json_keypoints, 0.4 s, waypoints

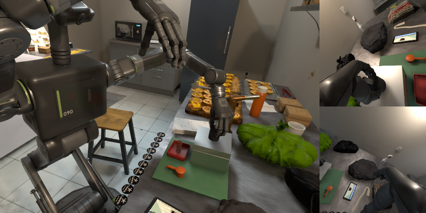R 435 45 501, 0 0 -100, 100 0 0, 96, tips 15 -12 123, 21 106 124, 4 106 125, -13 107 122, -28 104 102. L 512 359 166, 0 0 -100, -81 59 0, 38, tips 16 -19 124, 24 -73 125, 7 -73 125, -10 -42 56, -22 -42 51. Base. Camera 716 -326 606, -53 71 -46, 78 62 7
{"right": {"points": [434.9, 45.5, 621.4, 376.6, 45.4, 501.5, 492.6, 45.4, 501.3], "thumb": [14.9, -12.1, 123.1], "index": [21.1, 105.6, 124.2], "middle": [3.9, 106.3, 125.3], "ring": [-12.6, 106.7, 121.6], "little": [-28.2, 104.4, 102.2]}, "left": {"points": [512.5, 359.9, 286.1, 488.5, 376.6, 166.1, 535.7, 342.3, 166.1], "thumb": [15.7, -19.4, 124.3], "index": [23.6, -72.5, 125.2], "middle": [6.6, -72.8, 125.3], "ring": [-10.0, -42.2, 56.1], "little": [-21.8, -41.6, 51.0]}, "base": [0.0, 0.0, 0.000]}

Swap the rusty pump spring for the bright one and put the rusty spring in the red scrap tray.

{"right": {"points": [434.8, 45.5, 621.4, 376.7, 45.5, 501.5, 492.7, 45.5, 501.3], "thumb": [14.9, -12.0, 123.1]}, "left": {"points": [512.6, 360.0, 286.5, 506.8, 380.0, 166.4, 518.3, 338.7, 166.6], "thumb": [15.9, -40.9, 119.3], "index": [22.6, -62.1, 123.1], "middle": [6.1, -63.8, 122.3], "ring": [-10.7, -42.7, 55.5], "little": [-21.1, -40.8, 51.7]}}
